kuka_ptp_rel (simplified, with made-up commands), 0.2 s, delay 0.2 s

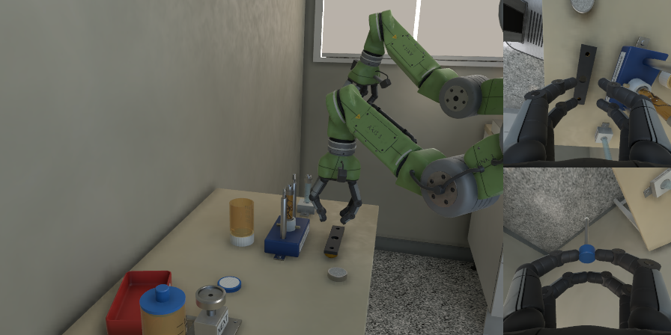R joints 25 -7 76 58 130 135 40, 537 -414 250, 31 -15 -94, 43 90 0, 17, tips 18 -16 131, 18 17 131, -18 5 130, -18 -6 130. L joints -31 -7 45 75 53 -141 -73, 442 -15 82, 5 0 -100, 93 37 5, 30, tips 19 23 146, 18 -22 146, -18 -22 147, -18 24 146. Torso joints 825. Base. Camera 119 941 519, 47 -83 -31, -87 -49 0

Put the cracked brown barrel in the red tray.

R: PTP_REL {A1 -0.04, A2 0.21, A3 -0.15, A4 -0.14, A5 0.03, A6 -0.08, A7 0.08}
R: GRIP(2.7)
L: PTP_REL {A1 2.28, A2 1.92, A3 3.10, A4 -1.76, A5 -4.22, A6 3.35, A7 13.04}
L: GRIP(20.9)
L: SET_thumb({thumb_x 0.0, thumb_y -2.8, thumb_z -0.2})
L: SET_index({index_x 0.0, index_y 1.8, index_z 0.0})
L: SET_middle({middle_x 0.0, middle_y 1.8, middle_z 0.0})
L: SET_ring({ring_x 0.0, ring_y -2.7, ring_z -0.3})
